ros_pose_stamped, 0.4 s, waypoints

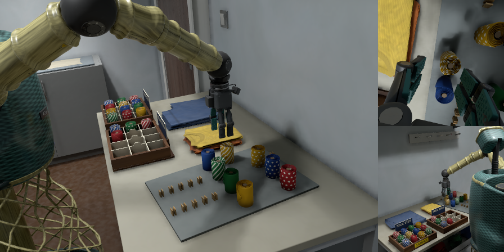R 819 -35 136, 0 0 -100, 27 -96 0, 62. Base. Camera 720 -1089 630, -1 91 -41, 100 -3 -9
pose: {position: {x: 0.8193, y: -0.0350, z: 0.1357}, orientation: {x: -0.991, y: -0.135, z: 0.001, w: 0.002}}
gripper: {position: 0.0616}
base: {forward: 0.0000, left: 0.0000, turn_left: 0.000}

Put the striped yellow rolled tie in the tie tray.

pose: {position: {x: 0.8376, y: -0.0517, z: 0.1189}, orientation: {x: -0.991, y: -0.136, z: -0.001, w: -0.002}}
base: {forward: 0.0002, left: 0.0000, turn_left: 0.000}
